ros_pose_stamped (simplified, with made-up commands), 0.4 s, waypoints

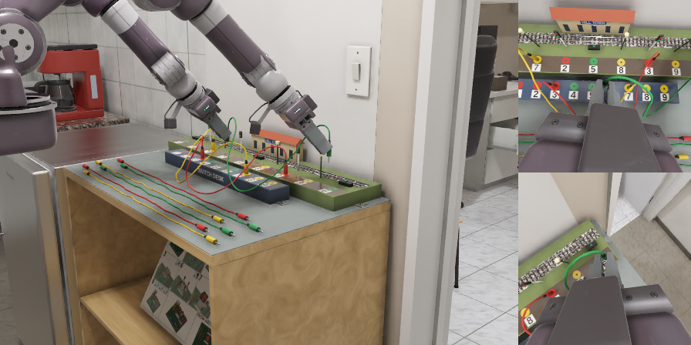R 658 -322 138, 52 -39 -76, -47 -87 13, 9. L 587 -30 133, 66 0 -75, -11 -99 -9, 10. Base. Camera -167 -1174 408, 58 77 -27, 80 -61 -1
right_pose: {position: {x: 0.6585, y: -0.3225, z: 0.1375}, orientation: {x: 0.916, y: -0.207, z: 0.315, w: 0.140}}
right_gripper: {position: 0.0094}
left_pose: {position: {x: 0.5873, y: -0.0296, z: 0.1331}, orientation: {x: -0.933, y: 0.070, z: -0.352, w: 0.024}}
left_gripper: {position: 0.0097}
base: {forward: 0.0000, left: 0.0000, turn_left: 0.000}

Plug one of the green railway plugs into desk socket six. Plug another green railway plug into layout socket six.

right_pose: {position: {x: 0.6732, y: -0.3244, z: 0.0856}, orientation: {x: 0.894, y: -0.266, z: 0.346, w: 0.101}}
right_gripper: {position: 0.0000}
left_pose: {position: {x: 0.5938, y: -0.0470, z: 0.0893}, orientation: {x: -0.931, y: 0.034, z: -0.364, w: -0.008}}
left_gripper: {position: 0.0000}
base: {forward: -0.0001, left: -0.0002, turn_left: 0.000}
